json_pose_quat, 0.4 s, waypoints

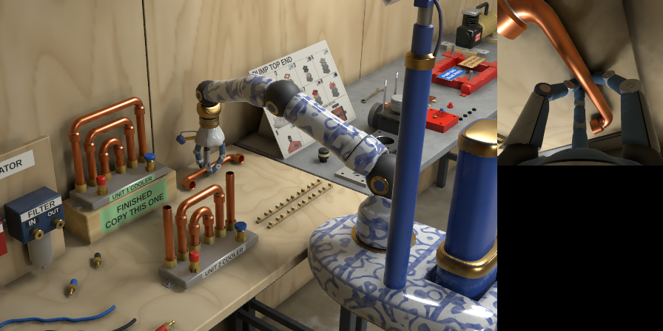R 687 -33 16, 0 0 -100, 50 -87 0, 14, tips 0 -8 145, 26 15 146, -6 2 145. Base. Camera -665 1375 1053, 57 -67 -47, -76 -65 0
{"arm": {"position": [0.687, -0.033, 0.016], "rotation": [0.001, -0.966, -0.259, -0.001], "gripper": 0.014, "thumb": [0.000, -0.008, 0.145], "index": [0.026, 0.015, 0.146], "middle": [-0.006, 0.002, 0.145]}, "base": [0.000, 0.000, 0.000]}

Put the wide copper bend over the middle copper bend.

{"arm": {"position": [0.684, -0.029, 0.041], "rotation": [-0.004, -0.967, -0.256, -0.004], "gripper": 0.000, "thumb": [0.000, 0.008, 0.136], "index": [0.001, 0.001, 0.134], "middle": [0.016, -0.009, 0.128]}}
